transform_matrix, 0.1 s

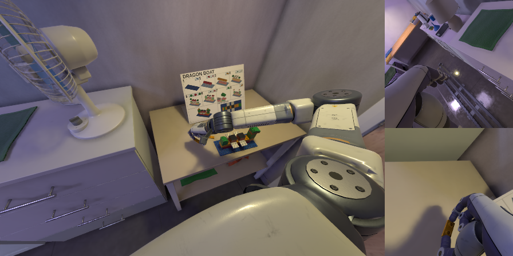R 452 -254 55, 0 1 -100, 93 38 0, 16, tips 17 25 107, 17 67 108, 7 44 63, -10 41 57, -21 41 52. L 323 242 522, -5 4 -100, -45 -89 -2, 96, tips 15 12 123, 21 -106 124, 4 -106 125, -13 -107 122, -28 -104 102. Base. Head -29 48. Camera 119 -39 601, 58 -33 -74, -49 -87 0
right matrix: -0.375 0.927 0.001 0.452 0.927 0.375 0.006 -0.254 0.005 0.004 -1.000 0.055; gripper: 0.016; thumb: 0.017 0.025 0.107; index: 0.017 0.067 0.108; middle: 0.007 0.044 0.063; ring: -0.010 0.041 0.057; little: -0.021 0.041 0.052
left matrix: 0.890 -0.454 -0.049 0.323 -0.452 -0.891 0.043 0.242 -0.063 -0.016 -0.998 0.522; gripper: 0.096; thumb: 0.015 0.012 0.123; index: 0.021 -0.106 0.124; middle: 0.004 -0.106 0.125; ring: -0.013 -0.107 0.122; little: -0.028 -0.104 0.102
base: 0.000 0.000 0.000
head: -0.511 0.840

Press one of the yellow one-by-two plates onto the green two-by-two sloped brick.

right matrix: -0.225 0.974 0.002 0.434 0.974 0.225 0.005 -0.283 0.005 0.004 -1.000 0.069; gripper: 0.001; thumb: 0.017 0.029 0.105; index: 0.018 0.061 0.106; middle: 0.007 0.045 0.062; ring: -0.010 0.041 0.056; little: -0.021 0.041 0.051
left matrix: 0.890 -0.454 -0.048 0.323 -0.452 -0.891 0.043 0.242 -0.063 -0.017 -0.998 0.522
head: -0.509 0.840
